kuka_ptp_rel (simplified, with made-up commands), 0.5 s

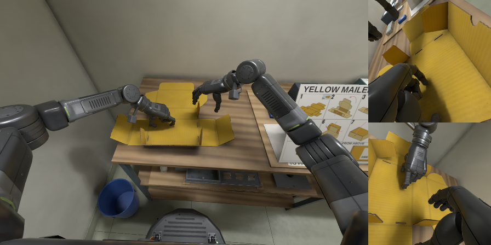R joints 55 27 -44 86 73 -74 -26, 530 -74 944, 3 8 -100, 40 91 8, 81, tips 15 -1 124, 21 95 126, 4 94 125, -12 95 122, -28 97 106. L joints 73 37 -93 77 112 -47 -58, 505 115 828, 2 -2 -100, -12 99 -3, 38, tips 15 -11 114, 15 -85 117, 6 -44 74, -10 -40 66, -22 -39 60. Torso joints 316. Base. Head 2 50. Camera 76 3 1401, 62 2 -79, 3 -100 0

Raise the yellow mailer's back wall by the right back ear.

R: PTP_REL {A1 7.15, A2 -7.10, A3 -2.01, A4 -13.74, A5 6.18, A6 -7.26, A7 -13.94}
R: GRIP(68.3)
R: SET_thumb({thumb_x 0.0, thumb_y 7.3, thumb_z 0.7})
R: SET_index({index_x -0.2, index_y -3.3, index_z 0.1})
R: SET_middle({middle_x 0.1, middle_y -6.3, middle_z 0.0})
R: SET_ring({ring_x 0.1, ring_y -6.6, ring_z -0.1})
R: SET_little({little_x 0.9, little_y -6.4, little_z 3.1})
L: GRIP(38.8)
L: SET_index({index_x 0.0, index_y 1.0, index_z -0.6})
